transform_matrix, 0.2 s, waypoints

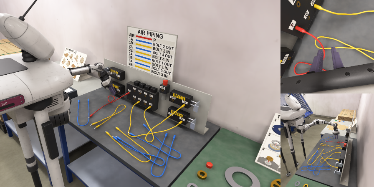R 784 178 997, 29 -38 -88, -79 -61 1, 23. Base. Camera -150 -853 1705, 69 57 -46, 65 -76 4
matrix: 0.544 -0.789 0.287 0.784 -0.692 -0.615 -0.378 0.178 0.474 0.007 -0.880 0.997; gripper: 0.023
base: 0.000 0.000 0.000

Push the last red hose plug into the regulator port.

matrix: 0.031 -0.999 0.005 0.733 -0.872 -0.030 -0.488 0.197 0.488 0.011 -0.873 0.972
